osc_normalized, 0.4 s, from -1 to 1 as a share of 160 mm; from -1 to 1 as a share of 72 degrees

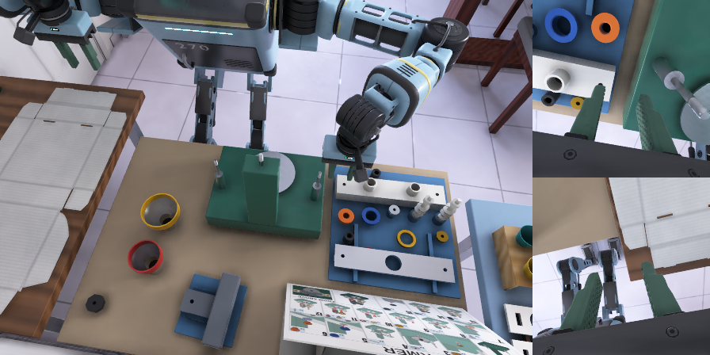R 322 -237 323, -1 0 -100, 0 -100 0, 43. L 433 389 150, 0 0 -100, 0 -100 0, 35. Base. Camera 887 277 871, -50 -8 -86, -14 99 -1

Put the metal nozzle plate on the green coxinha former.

[0.000, 0.000, 0.000, 0.000, 0.000, 0.000, 0.21, 0.357, 0.438, -0.138, 0.000, 0.000, 0.000, 0.36, 0.000, 0.000, 0.000]
